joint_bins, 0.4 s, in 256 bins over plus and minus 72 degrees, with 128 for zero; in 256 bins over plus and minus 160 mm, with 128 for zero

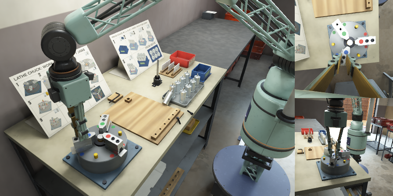R joints -55 52 62 0 66 159, 594 813 156, 0 0 -100, -97 24 0, 18. Torso joints 77. Base. Camera 94 1133 701, 45 -67 -58, -83 -56 1

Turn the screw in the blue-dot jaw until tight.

128 128 128 128 128 65 26 128 128 128 128
